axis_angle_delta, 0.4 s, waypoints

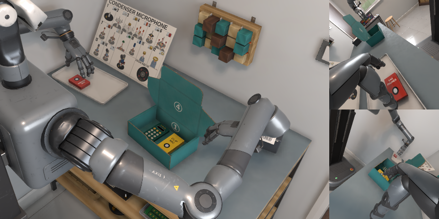R 512 -344 178, -2 10 -100, -15 98 10, 96, tips 17 -13 122, 29 105 124, 6 107 125, -18 107 121. L 505 425 87, 0 0 -100, -9 100 0, 96, tips 17 12 122, 29 -102 125, 6 -107 125, -18 -107 121. Camera -245 -700 1059, 58 47 -67, 67 -73 7

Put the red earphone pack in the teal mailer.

right position: 0.0 0.0 0.0; thumb: 0.0 0.0 0.0; index: 0.0 0.1 0.0; middle: 0.0 0.0 0.0; ring: 0.0 0.0 0.1
left position: 0.1 -0.2 -6.5; rotation: 0.02 0.03 -1.00 0.5; gripper: 9.6; thumb: 0.0 0.0 0.0; index: 0.0 -0.4 -0.1; middle: 0.0 0.0 0.0; ring: 0.0 0.0 0.0
